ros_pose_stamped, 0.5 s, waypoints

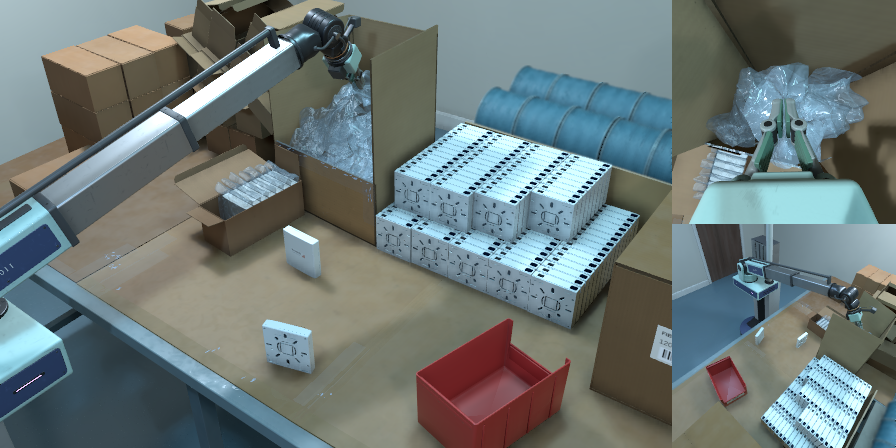R 169 1101 348, -9 61 -79, 98 20 4, 2. Camera 1236 -220 1071, -55 62 -56, 77 64 -5
pose: {position: {x: 0.1689, y: 1.1009, z: 0.3479}, orientation: {x: -0.594, y: -0.736, z: -0.220, w: 0.238}}
gripper: {position: 0.0018}

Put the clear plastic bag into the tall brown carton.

pose: {position: {x: 0.1647, y: 1.1312, z: 0.3039}, orientation: {x: -0.594, y: -0.736, z: -0.222, w: 0.239}}
gripper: {position: 0.0040}
